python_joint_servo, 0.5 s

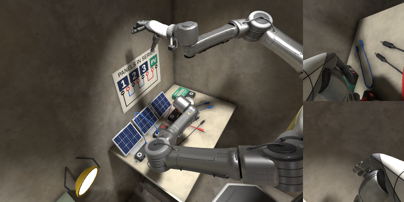R joints 113 29 -87 82 27 -54 89, 787 162 595, 73 17 -66, 61 28 74, 104, tips 9 -10 133, 25 112 135, 7 113 135, -11 113 131. L joints 62 44 -76 109 48 -37 -17, 656 2 107, 53 -6 -84, 9 100 -1, 13, tips 16 -30 122, 18 -72 123, 7 -47 80, -11 -43 71. Torso joints 739. Base. Camera 124 628 915, 61 -43 -66, -64 -76 -10
right.servo_j([1.966, 0.506, -1.523, 1.426, 0.478, -0.948, 1.548])
right.gripper.move(0.104)
right.move_thumb(0.009, -0.010, 0.133)
right.move_index(0.025, 0.112, 0.135)
right.move_middle(0.007, 0.113, 0.135)
right.move_ring(-0.011, 0.113, 0.131)
left.servo_j([1.074, 0.760, -1.323, 1.899, 0.838, -0.647, -0.296])
left.gripper.move(0.013)
left.move_thumb(0.016, -0.030, 0.122)
left.move_index(0.018, -0.072, 0.123)
left.move_middle(0.007, -0.047, 0.080)
left.move_ring(-0.011, -0.043, 0.071)
torso.move(0.739)
base.move(0.000, 0.000, 0.000)

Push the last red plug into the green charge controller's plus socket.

left.servo_j([1.162, 0.756, -1.326, 1.896, 1.217, -0.768, -0.209])
